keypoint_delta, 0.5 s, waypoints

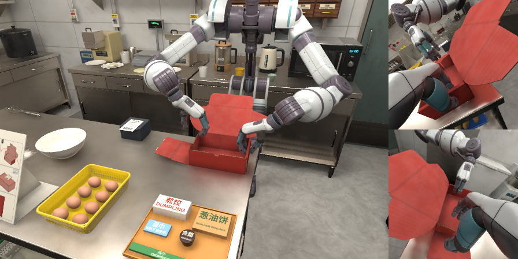R -13 537 973, -2 98 22, 88 12 -46, 67, tips 21 15 153, 30 101 155, 6 103 154. L 225 605 897, -9 100 3, 95 9 -30, 3, tips 21 -46 153, 28 -69 155, 6 -70 154. Base. Camera 1464, -1 49 87, 100 2 0

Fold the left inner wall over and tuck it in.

R435488483532503547566486460t500479500i500521500m500520500 L500502500496499501505500499t504472488i501520492m501509496 B500500500
